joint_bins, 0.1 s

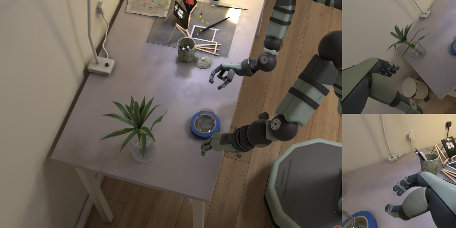R joints 91 23 38 107 -23 59 3, 544 -24 102, 45 76 -48, 84 -54 -7, 29, tips 12 19 104, 20 60 105, 6 60 105, -9 34 56. L joints 155 -10 -53 124 -49 -8 -17, 440 350 326, 0 0 -100, -100 0 0, 81, tips 13 10 103, 18 -89 104, 3 -89 105, -11 -90 102. Torso joints 726. Camera 345 965 1582, 19 -48 -86, -96 -29 -5

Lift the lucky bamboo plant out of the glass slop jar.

136 134 111 142 104 128 113 117 128 125 128 128 132 128 128 130 128 128 128 128 128 128 128 128 128 128 128 255 128 128 128 128 128 128 128 128 128 128 128 128 128
